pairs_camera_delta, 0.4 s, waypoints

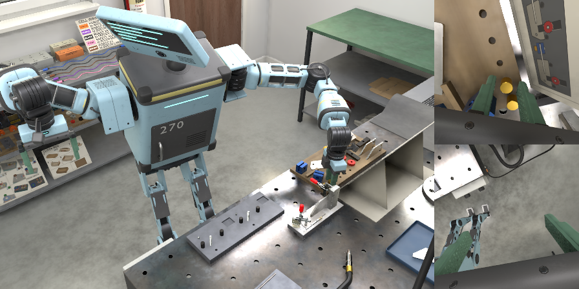R -438 45 1131, 2 80 59, -88 30 -37, 110. L 440 140 1633, 2 81 59, 17 58 -80, 32. Base. Camera 1125, -2 -80 -59

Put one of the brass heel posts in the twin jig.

R: position x=+0 y=+0 z=+0 | L: position x=+0 y=+2 z=+2 grip=-32 | base forward=+0 left=+0 turn_left=+0.0
